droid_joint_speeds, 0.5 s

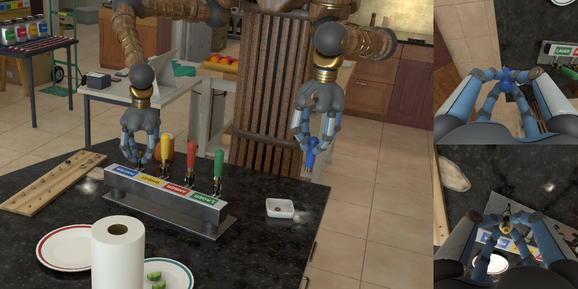R joints 29 99 -116 82 -77 66 162, 783 -172 139, 0 0 -100, 41 91 0, 30, tips 0 -24 179, 25 0 179, 0 26 179, -25 0 179. L joints 39 96 -82 55 90 -99 151, 864 418 361, 0 0 -100, 71 -71 0, 22, tips 0 21 178, 20 0 179, 0 -21 178, -22 0 178. Torso joints 475. Base. Camera 2074 653 860, -85 -36 -40, -42 90 8

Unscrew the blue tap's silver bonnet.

[0.04, -0.09, 0.14, -0.01, -0.12, 0.12, -1.23, 0.94, 0.000, 0.018, -0.011, -0.029, 0.000, -0.017, 0.001, -0.029, -0.017, 0.030, 0.001, -0.018, 0.00, 0.01, 0.00, 0.00, 0.00, 0.00, 0.00, 0.96, 0.000, 0.000, 0.000, 0.000, 0.000, 0.000, -0.001, 0.000, -0.002, 0.000, 0.000, 0.000, -0.005, 0.000, 0.000, 0.000]
